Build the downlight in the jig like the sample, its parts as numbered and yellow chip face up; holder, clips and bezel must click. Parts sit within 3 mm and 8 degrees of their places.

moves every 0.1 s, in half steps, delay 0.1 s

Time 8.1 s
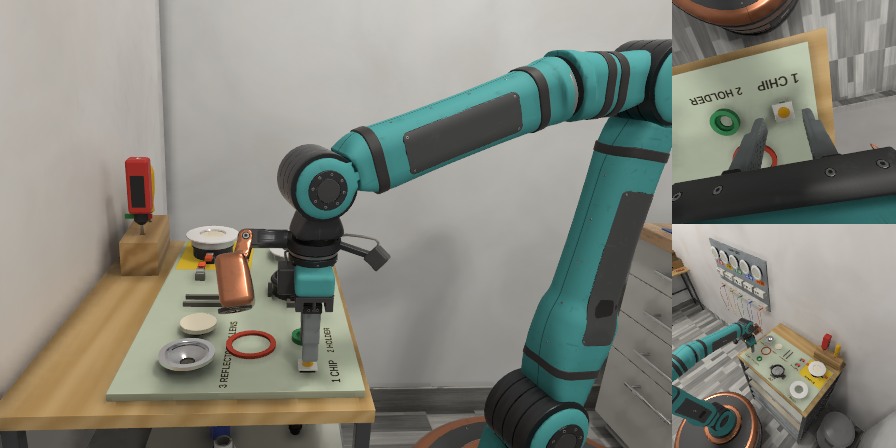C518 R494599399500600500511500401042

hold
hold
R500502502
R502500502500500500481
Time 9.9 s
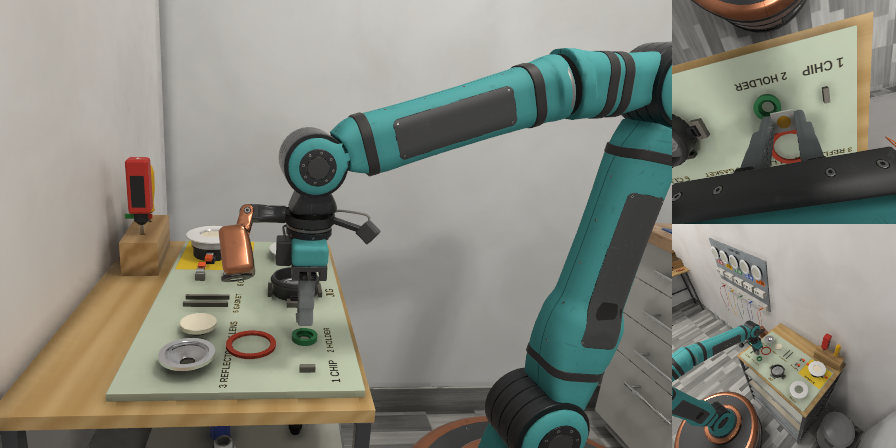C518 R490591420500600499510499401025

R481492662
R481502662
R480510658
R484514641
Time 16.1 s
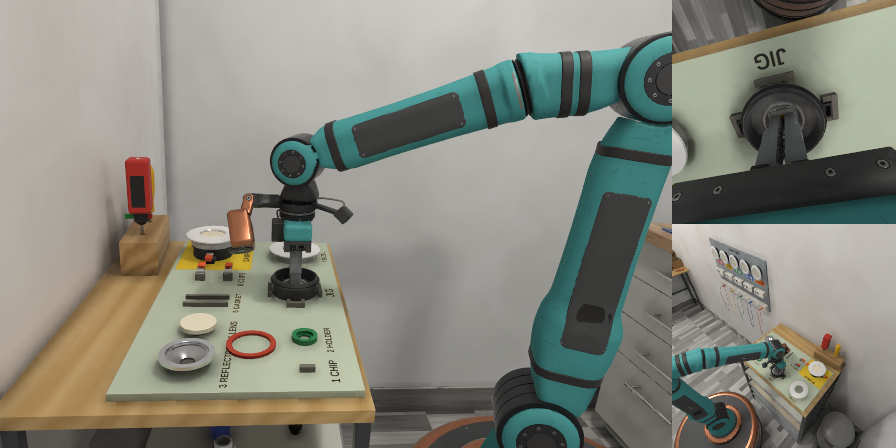C518 R484600462500600500511500401005

R502476500
R502476500500500500526
hold
hold
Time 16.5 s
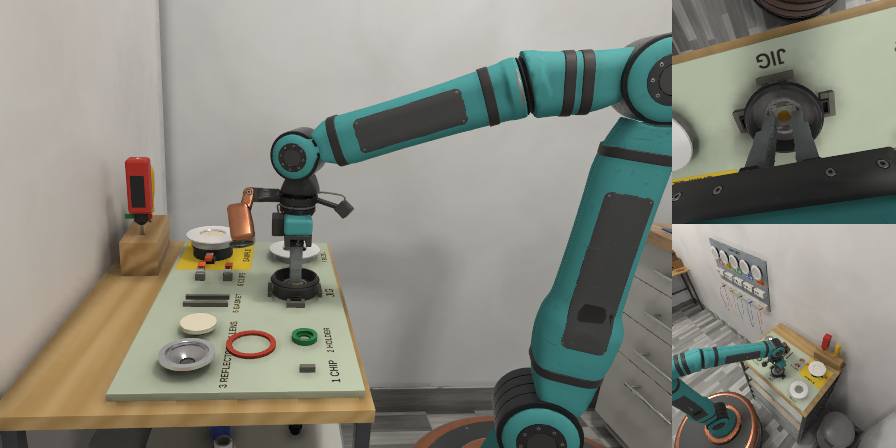C518 R484597462500600500511500401031

R500494500
hold
hold
R502498500
hold
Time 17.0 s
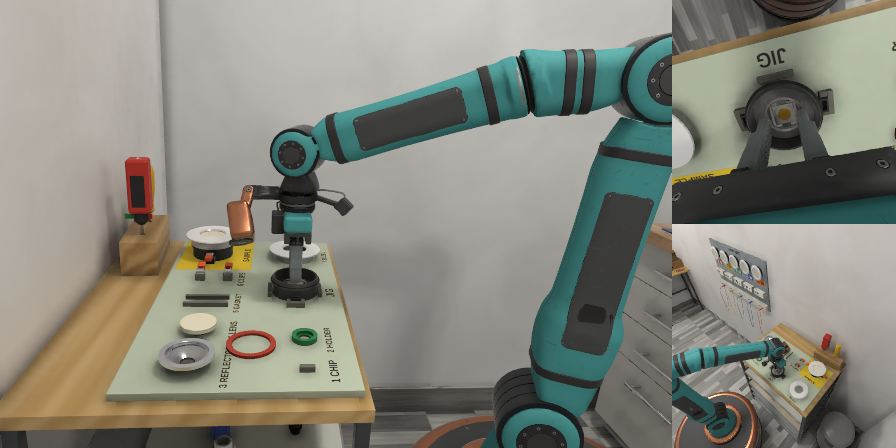C518 R484597462500600500511500401031

hold
R502486500
R503474495
R506468472
R510470444
R515476413
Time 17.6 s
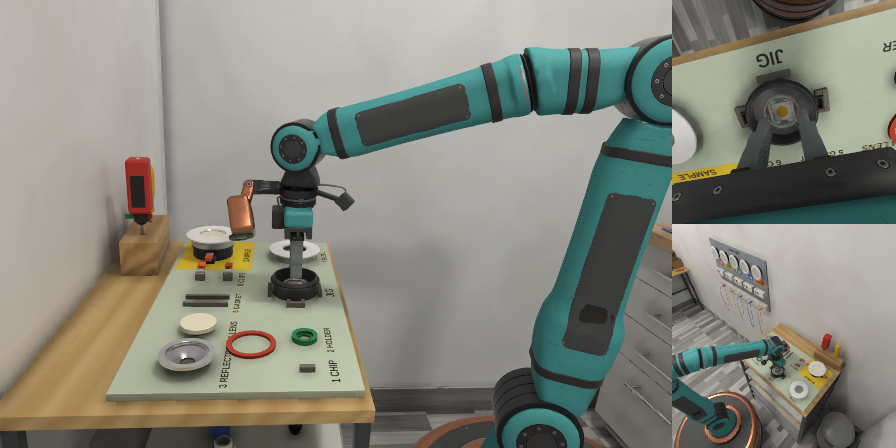C518 R484593459500600500511500401031

R519480391500500500525
R522486378
R525492374
R525502372498500500500
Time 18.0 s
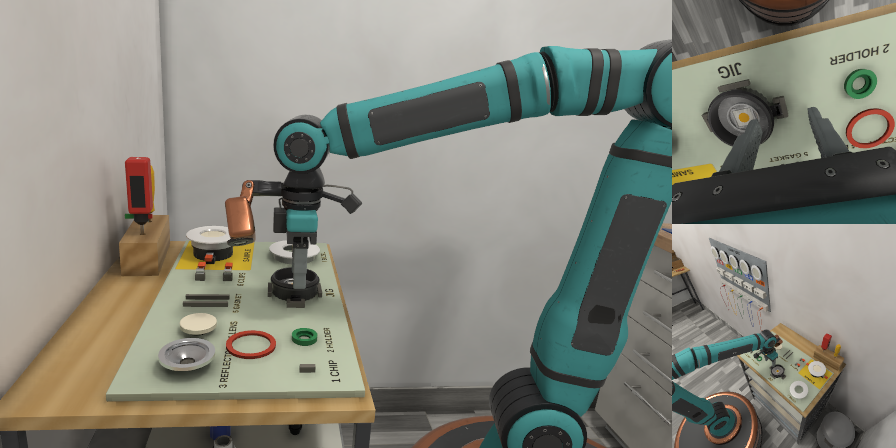C518 R487591442500600501511501401056

R523510374
R520514387
R518516408
R513512440
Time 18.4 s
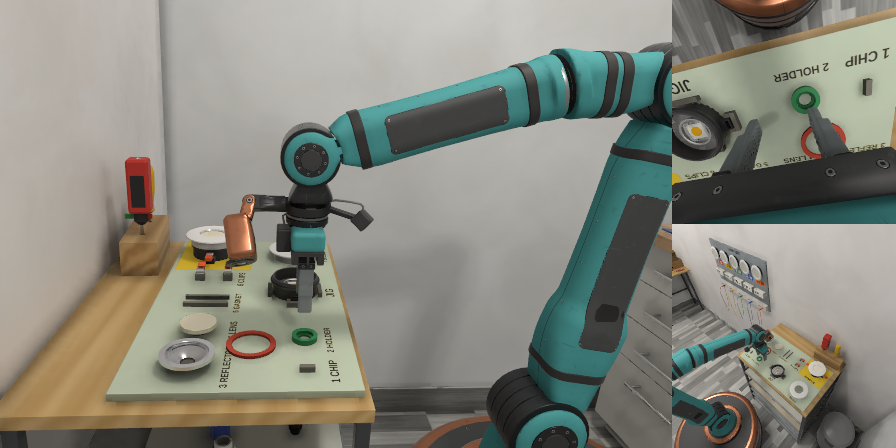C518 R490593424500600501511501401056

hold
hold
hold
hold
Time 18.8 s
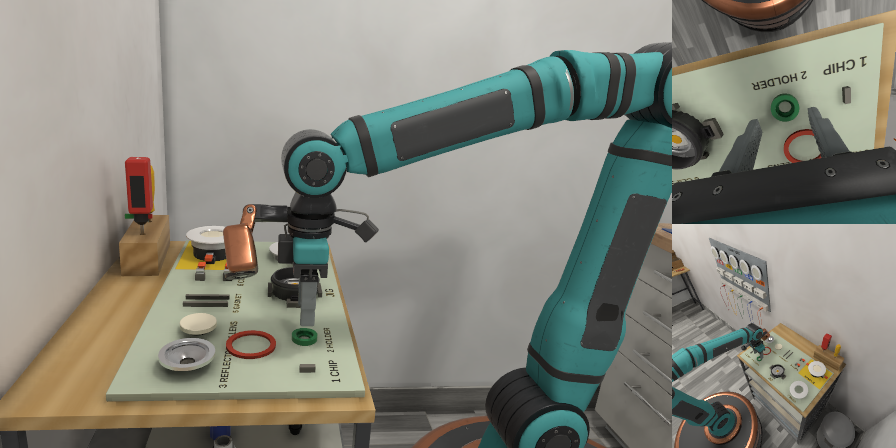C518 R491594420500600500511500401056

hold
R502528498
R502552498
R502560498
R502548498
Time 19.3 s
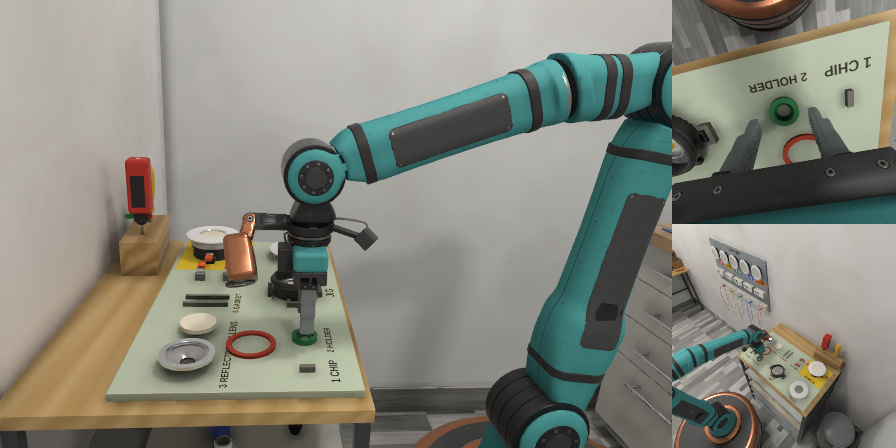C518 R491600420500600500511500401056

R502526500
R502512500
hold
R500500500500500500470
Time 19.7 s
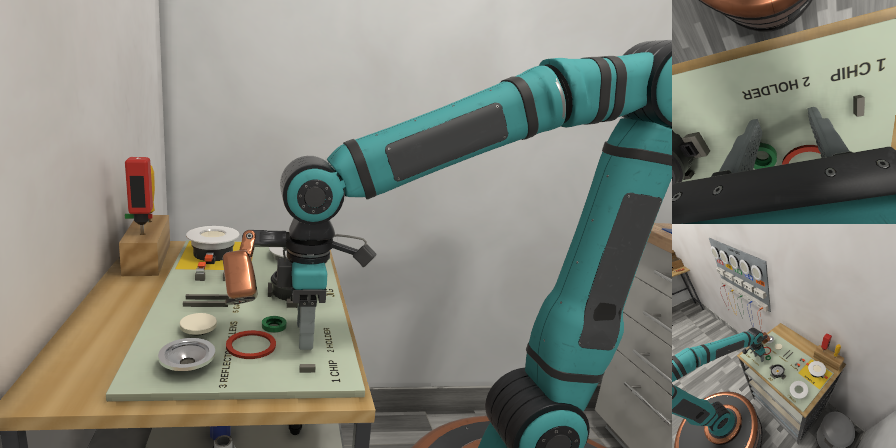C518 R491603420500600500511500401056

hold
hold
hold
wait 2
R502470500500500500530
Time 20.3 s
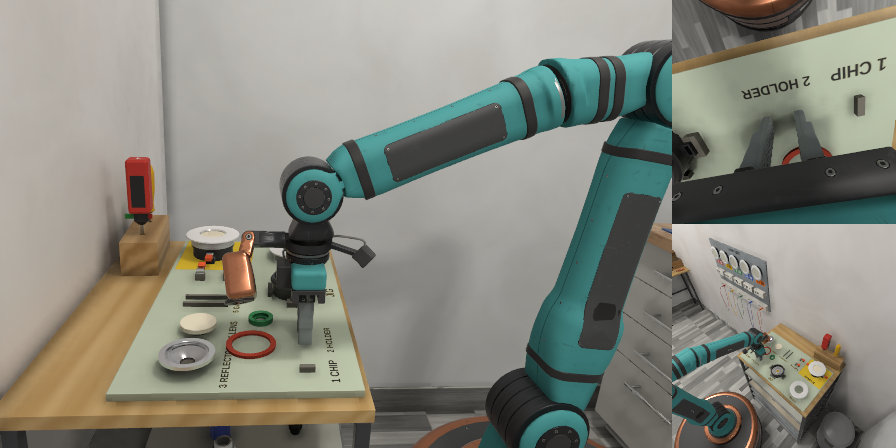C518 R491603420500600500511500401026

R498446502500498500500
R481436517500486502500
R458448534500468500500
R430466553500444500500
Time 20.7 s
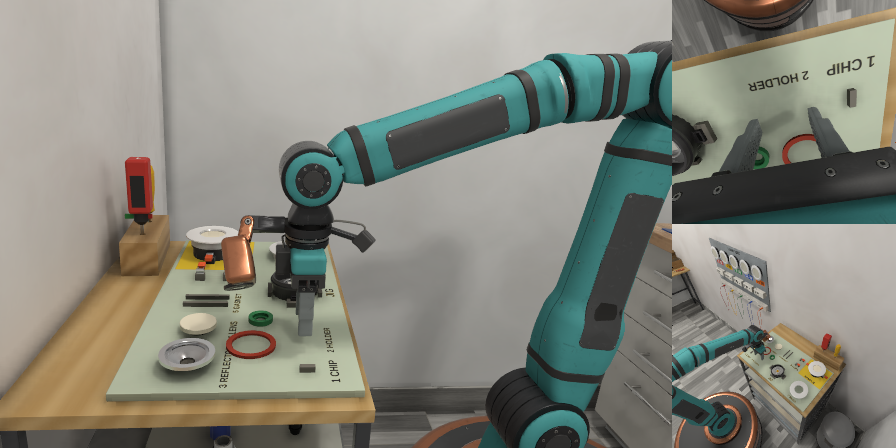C518 R489596422500600500517500401056

R414480564500426500500
R414490562500426500500
R426496555500436500500
R453500537500458500500
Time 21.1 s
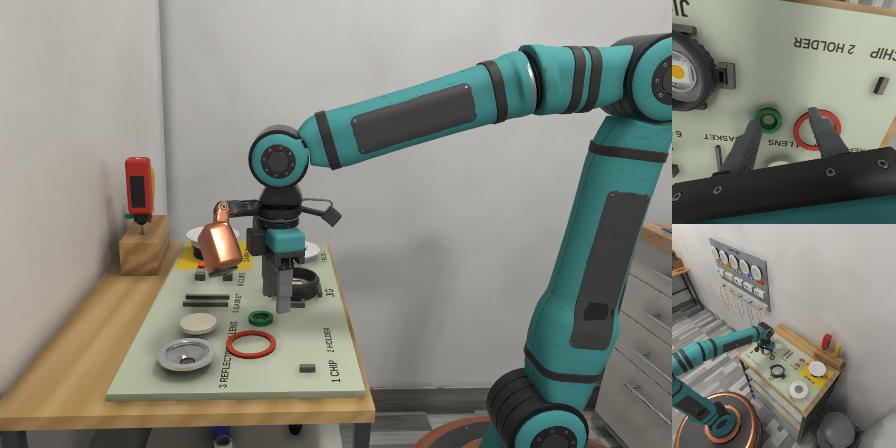C518 R476594431500600500551500414056

hold
R492498508
hold
hold
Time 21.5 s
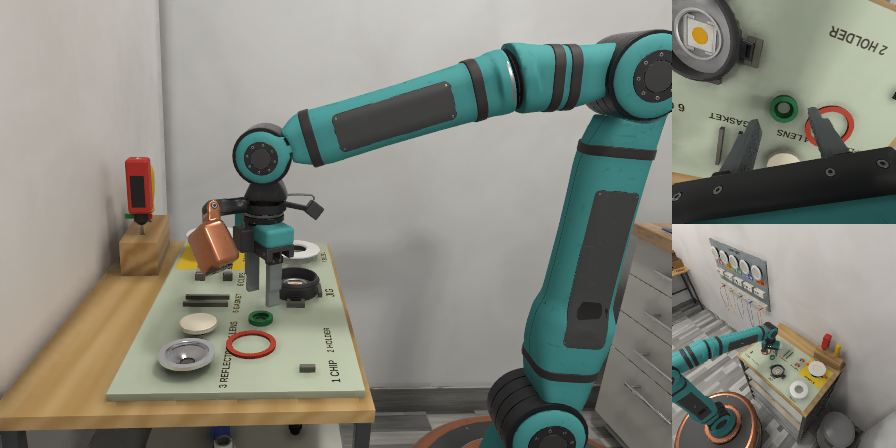C518 R473594433500600500559500420056

hold
R500528500
R500552498
R500562498
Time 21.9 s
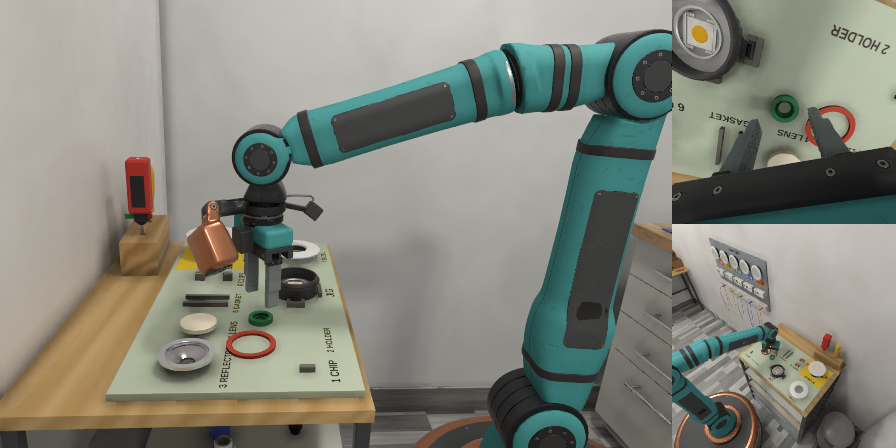C518 R472597433500600500559500420056

R500548498
R502526500
hold
hold
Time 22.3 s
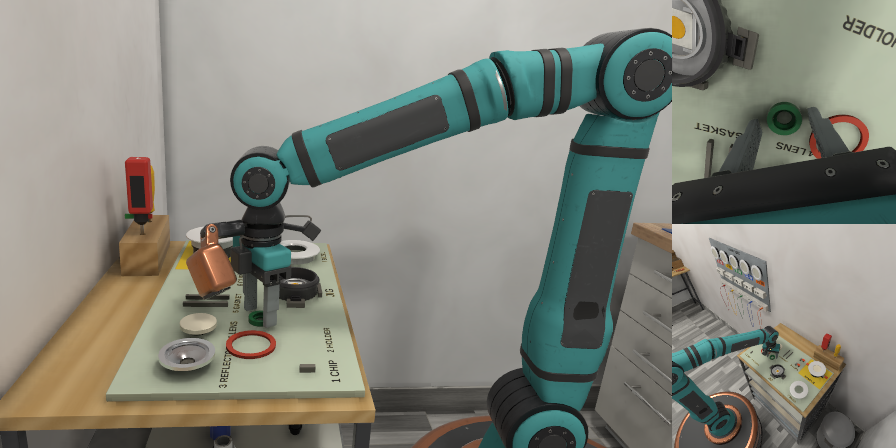C518 R472603433500600500559500419056

R502500500500500502470
hold
hold
R502498500500500500500
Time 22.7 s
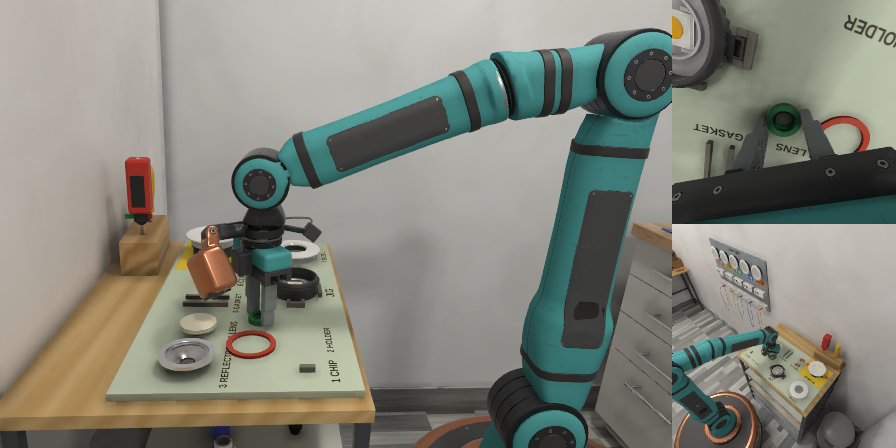C518 R472603433500600500559500419039

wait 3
R502466500
R503438503
R512428524
R522442551
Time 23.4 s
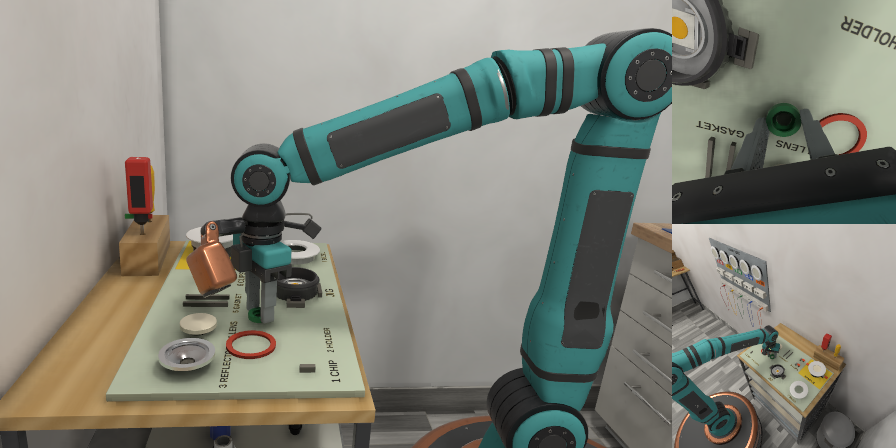C518 R472598433500600500559500420039

R534460578
R543472599
R549480610
R550490614
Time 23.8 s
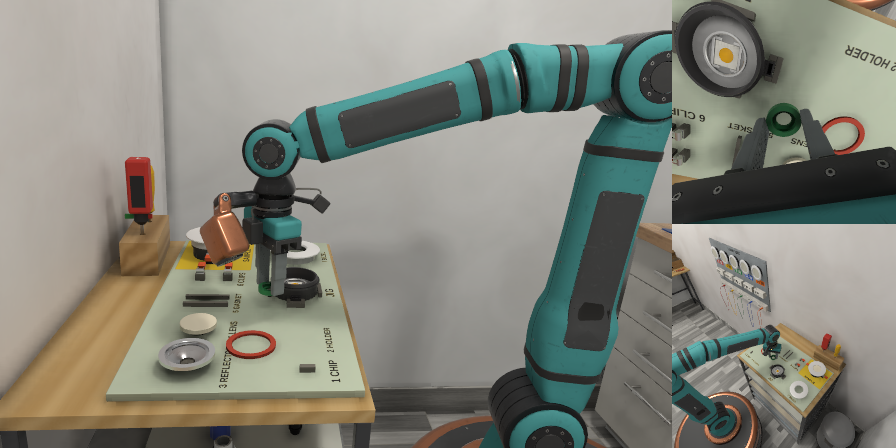C518 R477592444500600499559500420039

R543498603
R538504586
R525504556
hold
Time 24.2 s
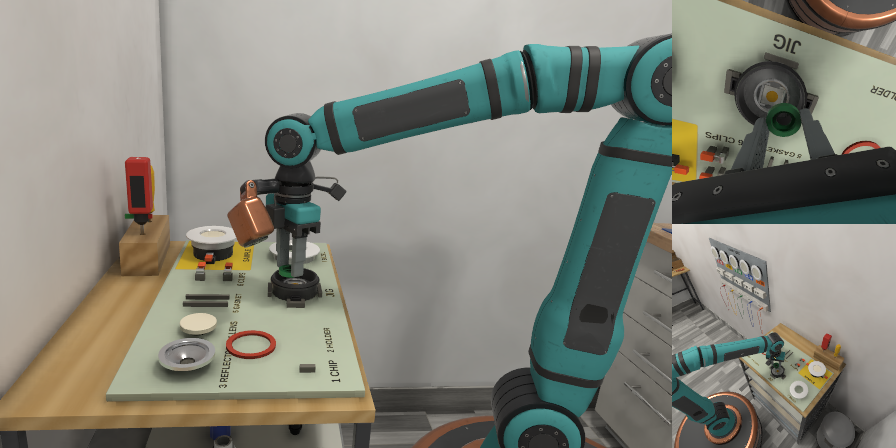C518 R483592460500600499559500419039

hold
hold
hold
R502518500
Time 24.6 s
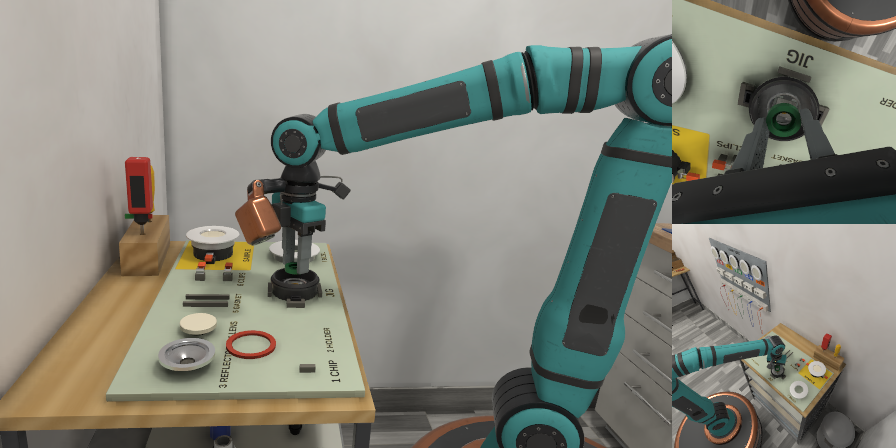C518 R484592462500600500559500420039

R502534500
R502542500
R502536500
R502526500
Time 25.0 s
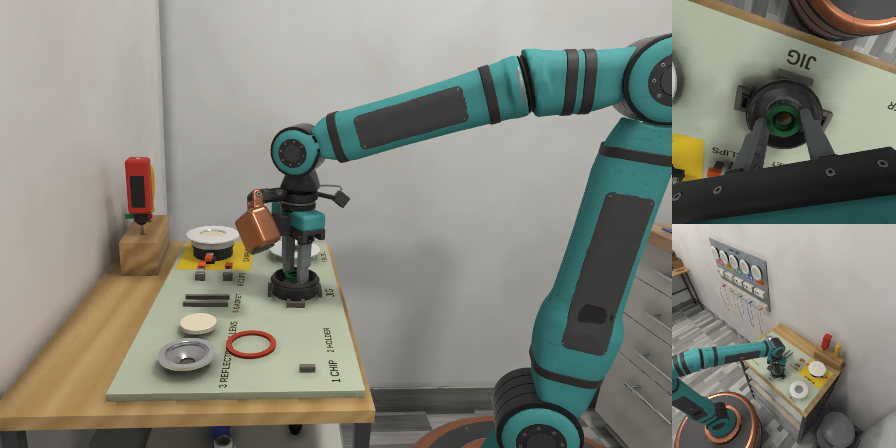C518 R484598462500600500559500419039

R502520500
R502518500
R502520500
R502526500
R502530500
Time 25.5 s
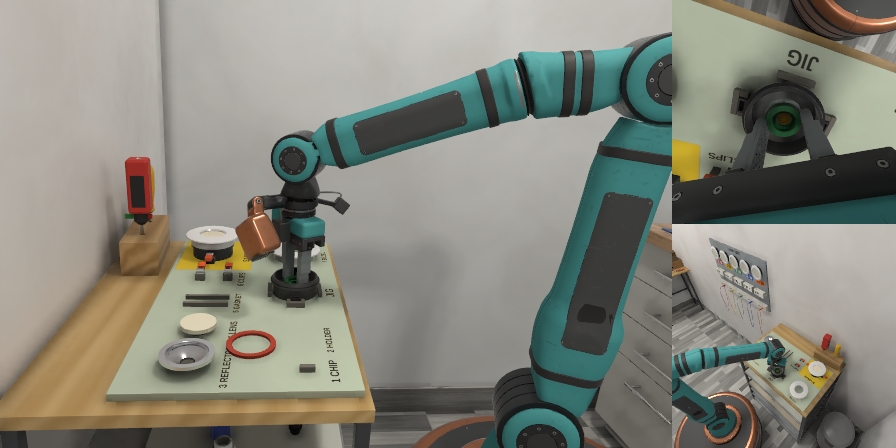C518 R484599462500600500559500419039

R502530500
R502530500
hold
hold
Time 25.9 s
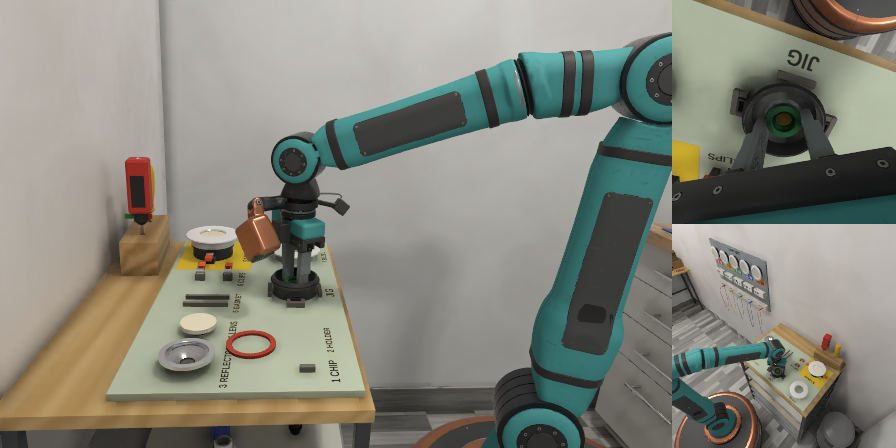C518 R484600462499600500559500419039

R502514500
R502502500
R502498500
R502498500500500500510
R502498500500500500506
hold
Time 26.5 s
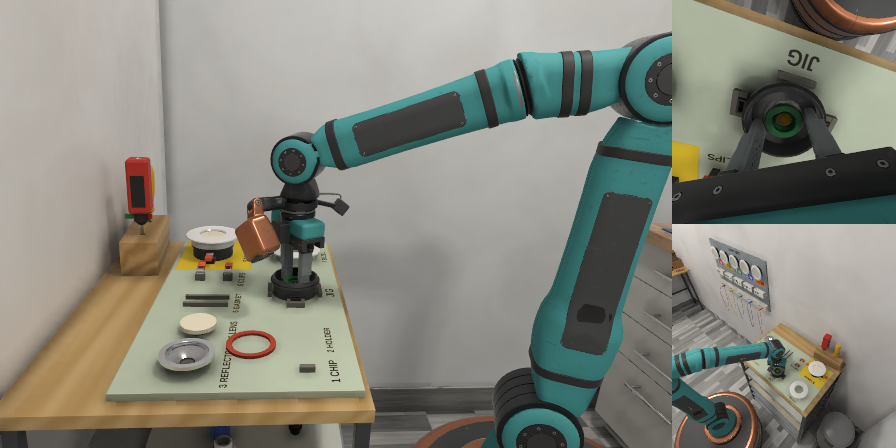C518 R484600462500600500559500419046

hold
hold
R502496500
hold
hold
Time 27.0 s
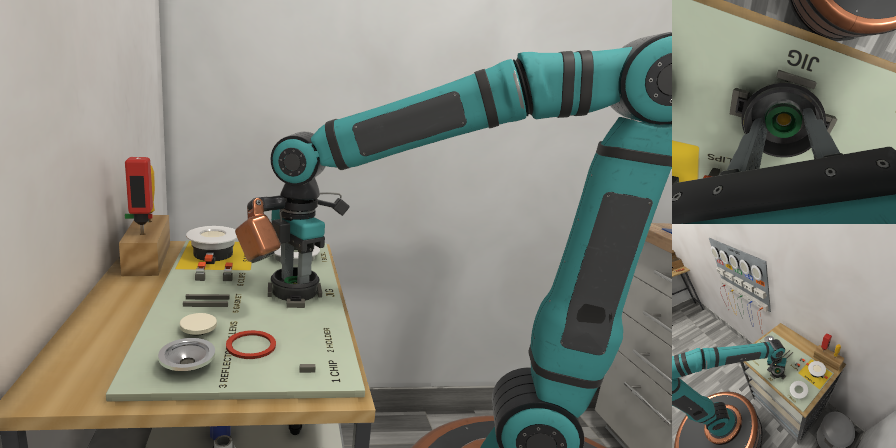C518 R484600462500600500559500419045

R502474500
R499452496
R488446472
R473454444
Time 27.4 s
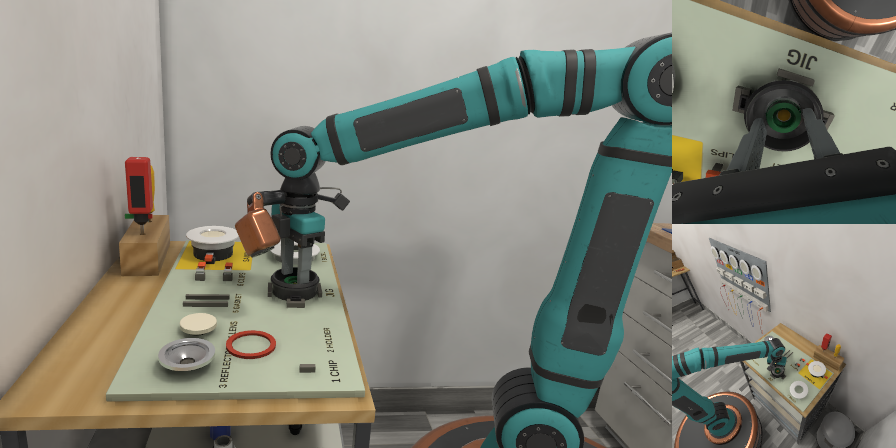C518 R484595462500600500559500419045

R456466412
R445474389500500500540
R439478374500500500540
R435482367500500500540
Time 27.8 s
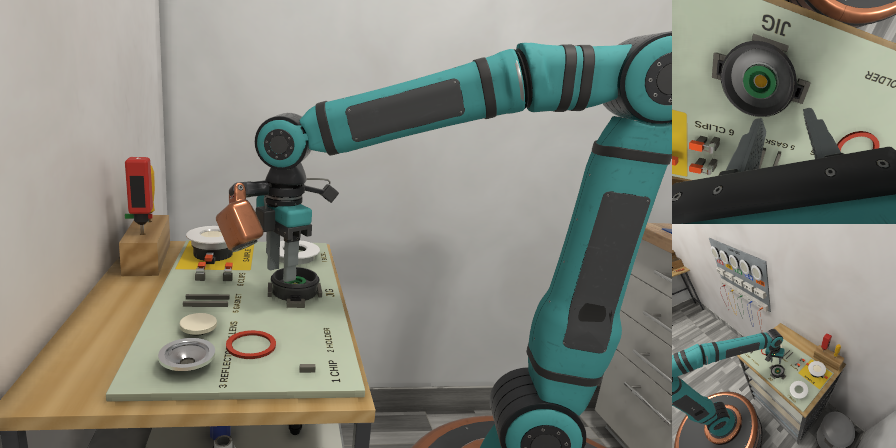C518 R476590447500600500559500419068

R435488365500500500523
R435494365
R435500365
R435506365
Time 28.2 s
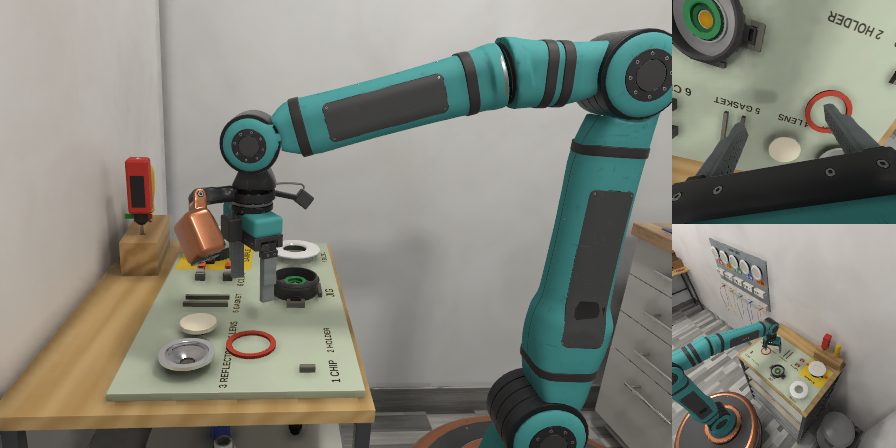C518 R466589426500600501559501419091

R433512365
R436518369
R443520384
R454518404
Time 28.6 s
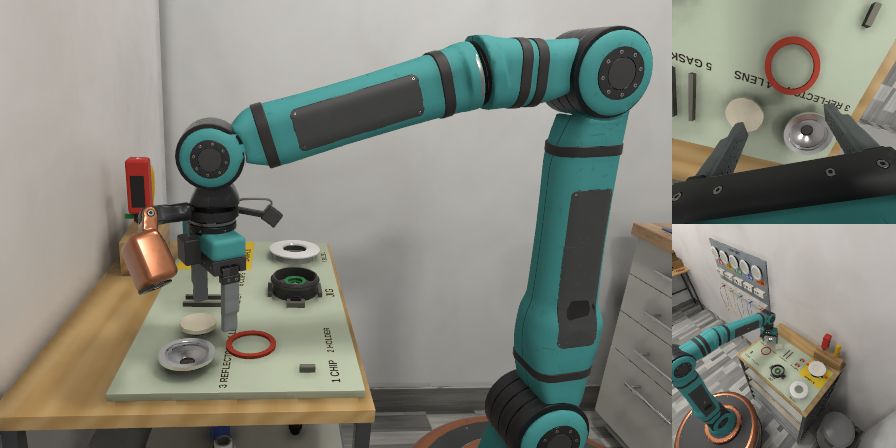C518 R456592406500600501559501419091

R470512439
R484506467
hold
hold
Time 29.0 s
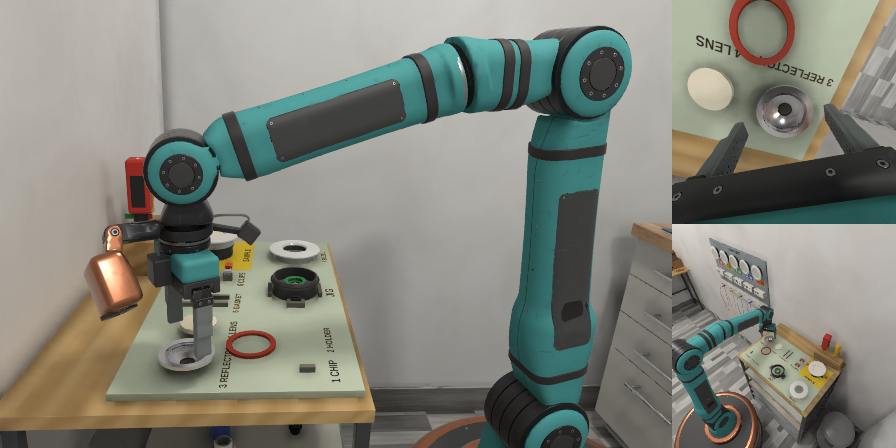C518 R452593398500600501559501419091

hold
hold
R500514502
R498530502498500500500
R498538502
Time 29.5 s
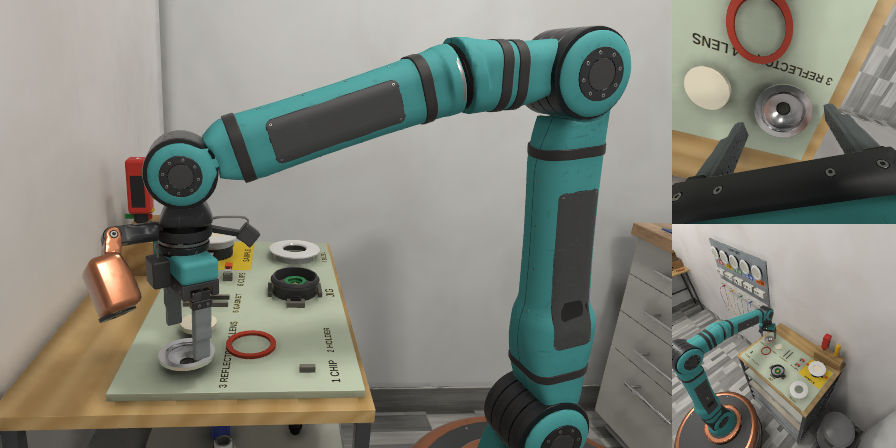C518 R452595398500600500559500419091

R500534502
R502520500
R502510500
hold
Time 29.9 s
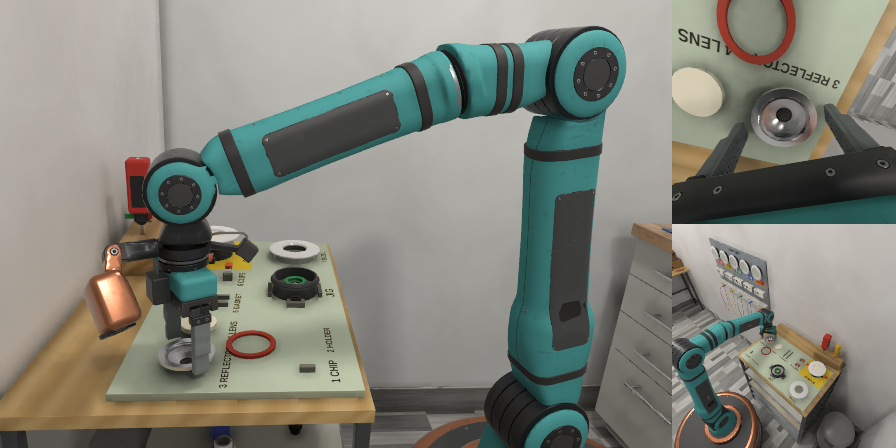C518 R452600398500600500559500419091

R502500502500500500480
R502498502
hold
hold
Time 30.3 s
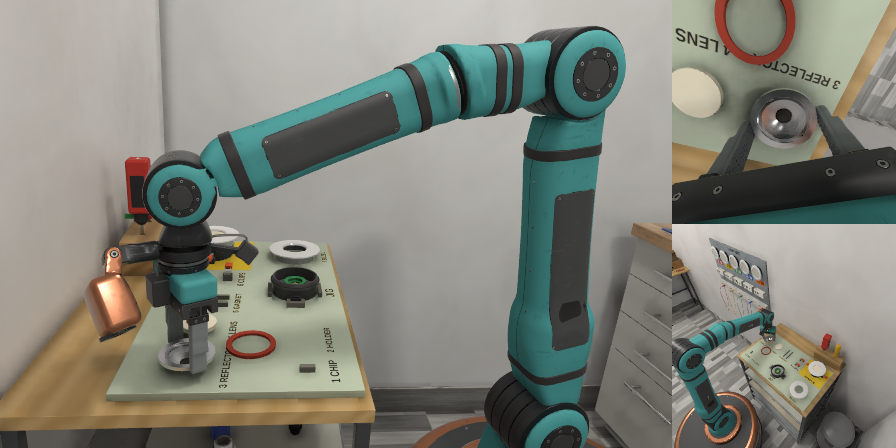C518 R452600398500600500559500419074

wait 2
R502466502
R503438505
R517428529
R531440557
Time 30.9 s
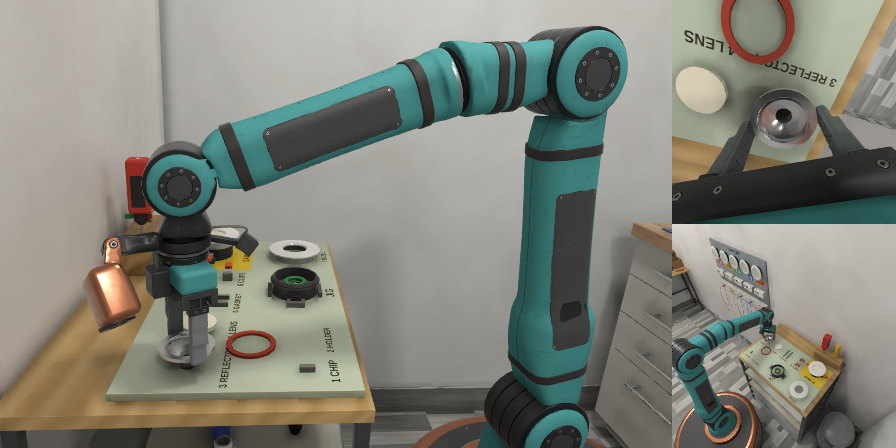C518 R452594399500600500559500419074

R549456590
R558466612
R565470627
R568476632
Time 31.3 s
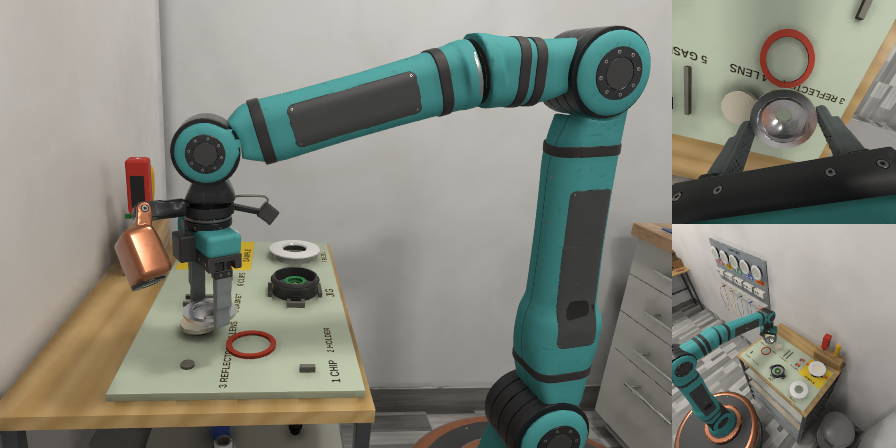C518 R460588414500600499559500419074

R571484634
R571488636
R571496636
R571500636
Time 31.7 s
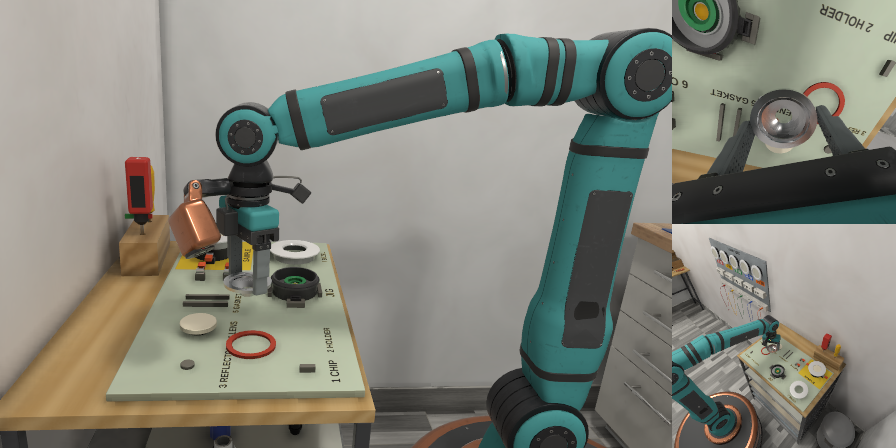C518 R470586434500600499559499419074

R571508636
R570512632
R563514617
R552514595
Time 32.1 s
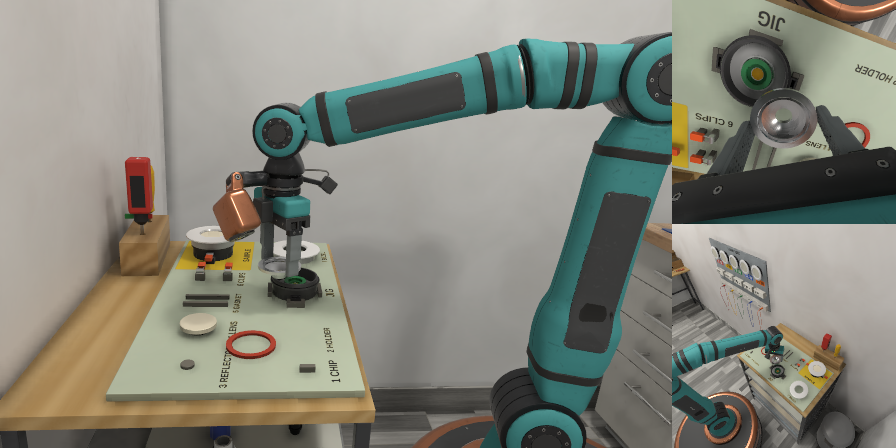C518 R480588454500600499559499419074

R532510562
R518506535
hold
hold
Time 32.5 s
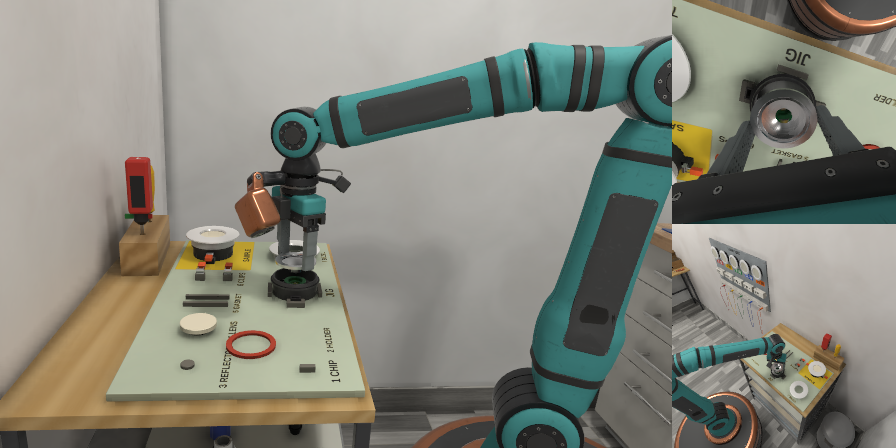C518 R484589462500600499559500419074

hold
hold
R500516498
R500530498
R500536498
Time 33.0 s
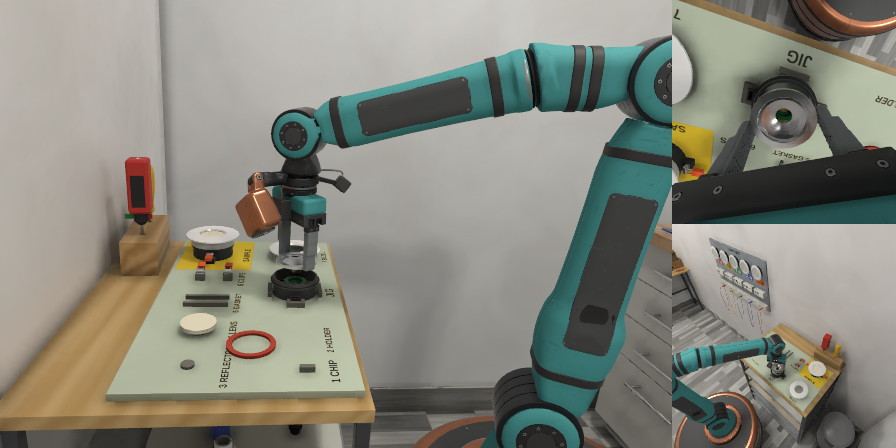C518 R484590462500600500559500419074

R502528500
R502518500
R502512500
R502508500
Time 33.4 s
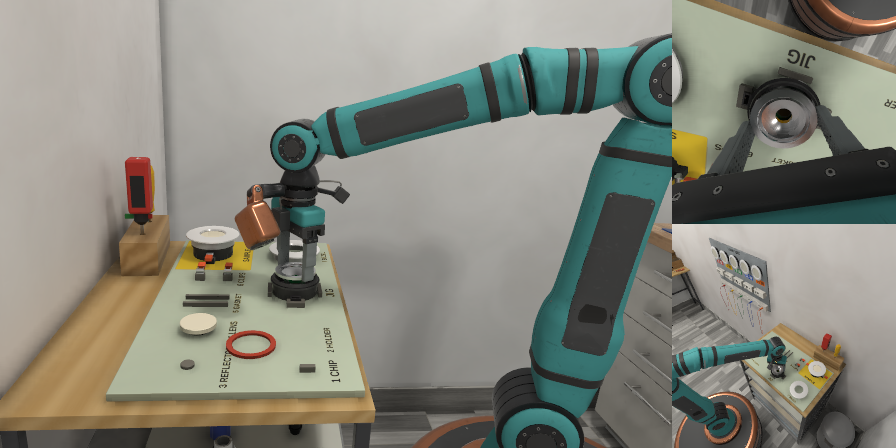C518 R484595462500600500559500419074

hold
R502500500
hold
hold
R502500500500500500508
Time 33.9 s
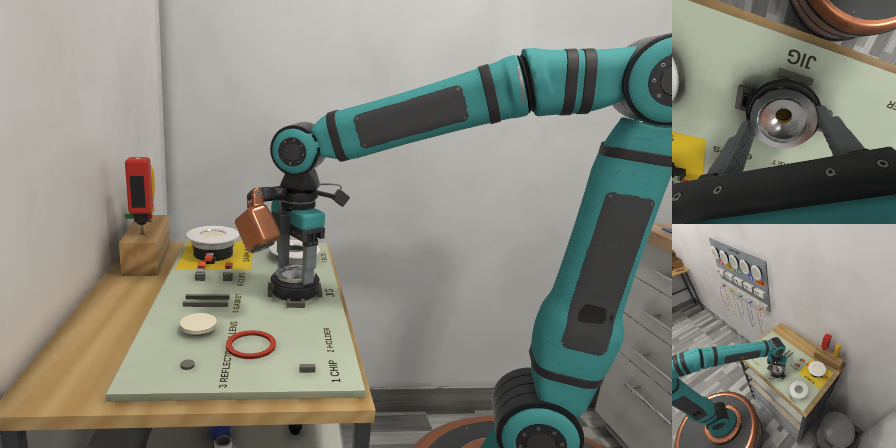C518 R484596462500600500559500419074

hold
hold
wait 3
R502482500
R499470496
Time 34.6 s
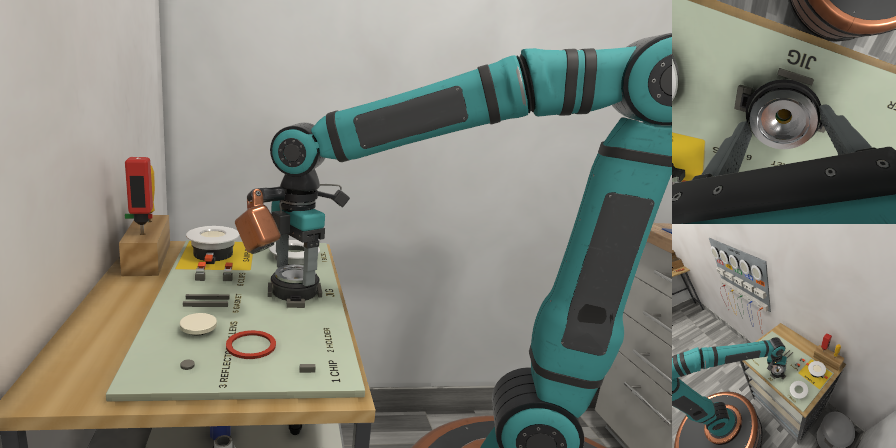C518 R484596462500600500559500419082

R483464479
R464470459
R442476435
R428480418500500500490
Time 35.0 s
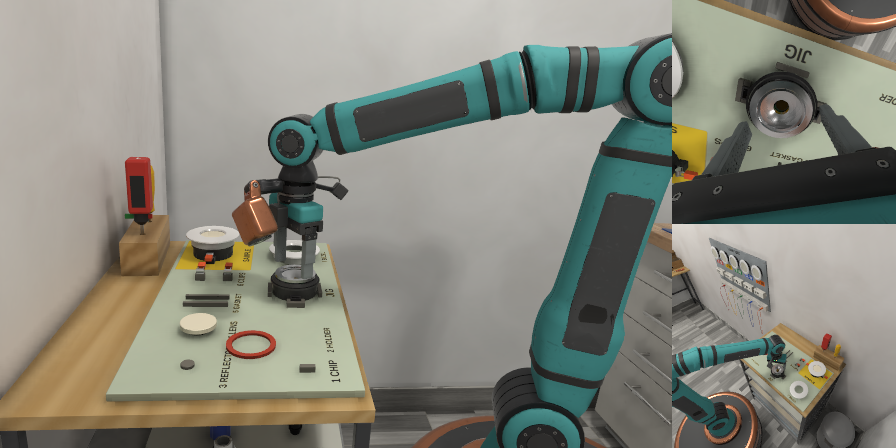C518 R481591459500600500559500419082

R420486407
R417492402
R414500400
R414506400
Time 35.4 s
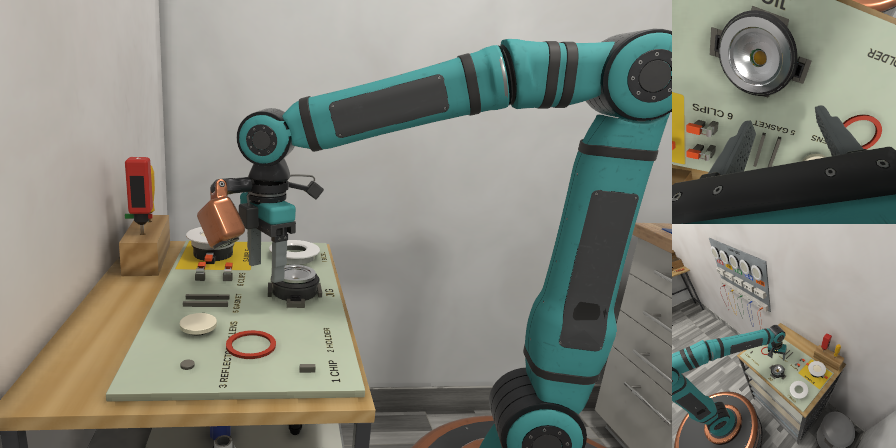C518 R469589445500600500559500419072

R414512400
R417518404
R428520416
R442520431
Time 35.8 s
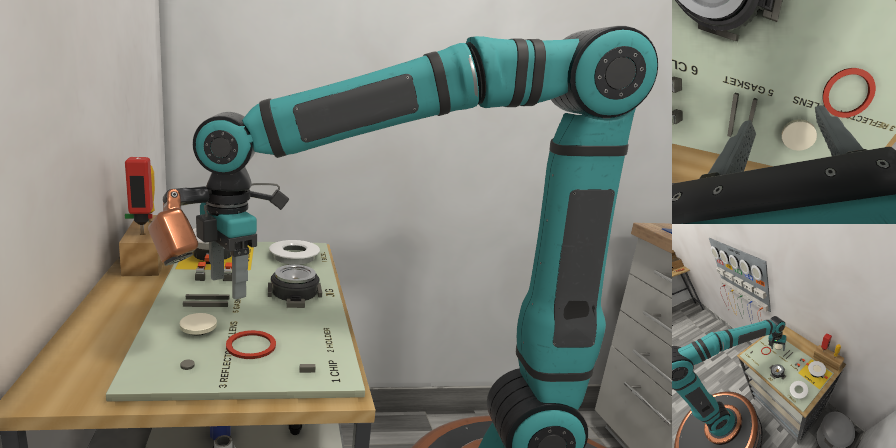C518 R456591430500600500559500419072

R463512455
hold
R494500491
hold
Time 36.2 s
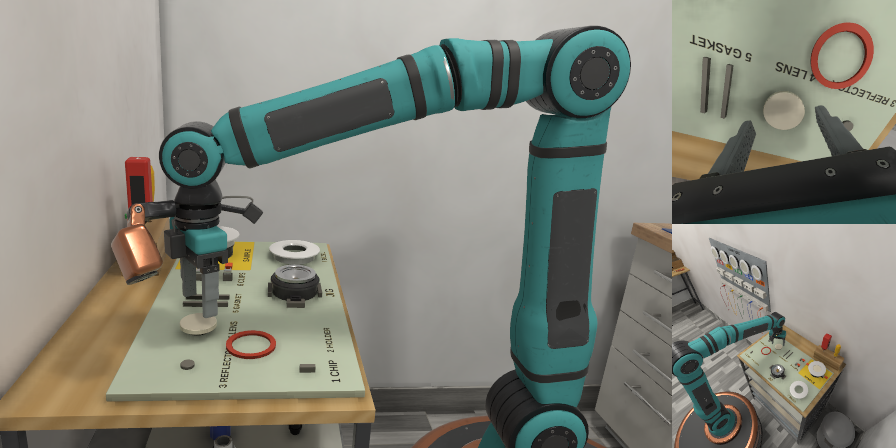C518 R450594423500600500559500419072

hold
R500520502
R500540502
R500548502
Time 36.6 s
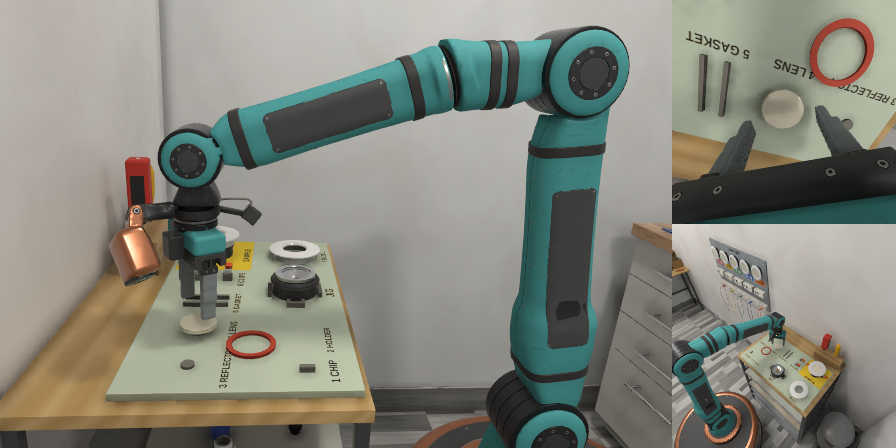C518 R449596423500600500559500419072

R500540502
R502524502
R502510502
hold
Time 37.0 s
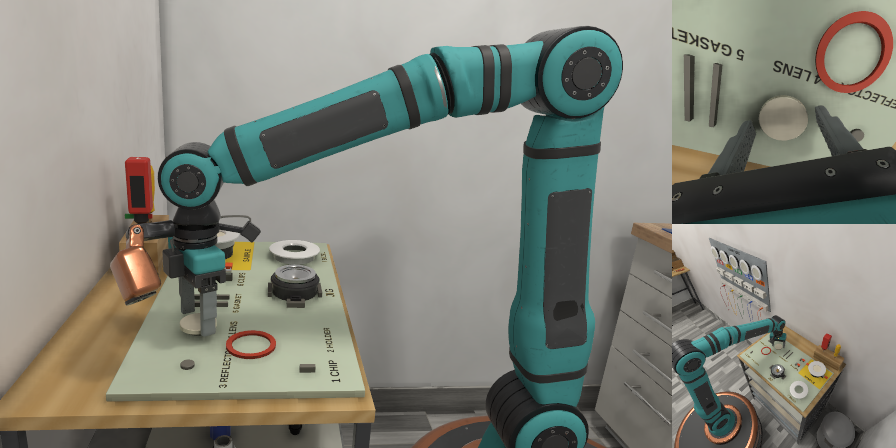C518 R449602423500600500559500419072

R502498502500500500480
hold
hold
hold
